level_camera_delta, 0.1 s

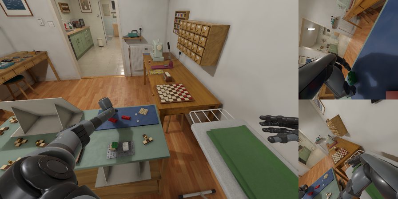R 366 287 229, -78 47 41, 57 25 78, 96, tips 17 -13 122, 29 106 123, 6 107 125, -18 107 121. L -378 652 715, -49 87 6, 6 10 -99, 29, tips 16 -15 123, 26 -77 125, 6 -44 75, -13 -40 67. Camera 683, 0 60 80, 100 0 0

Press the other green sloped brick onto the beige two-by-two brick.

R500500500 L500500500500500500499t501498500i500501500m500500500r500500500
